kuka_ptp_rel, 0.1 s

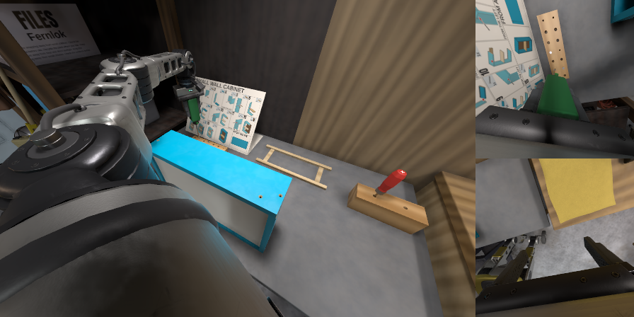R joints 107 74 -84 115 -76 109 29, 358 -329 338, 0 -1 -100, 26 -97 1, 110. L joints 93 75 -100 37 -84 84 -134, 367 701 194, 2 3 -100, -99 10 -1, 42. Torso joints 466. Base. Head 50 44. Camera 93 63 543, 46 55 -70, 77 -64 0

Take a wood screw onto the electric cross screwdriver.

R: PTP_REL {A1 -0.06, A2 -0.07, A3 -0.05, A4 -0.16, A5 -0.06, A6 -0.04, A7 -0.10}
L: PTP_REL {A1 -0.21, A2 -0.66, A3 0.03, A4 -1.12, A5 0.22, A6 0.15, A7 1.05}
L: GRIP(31.5)
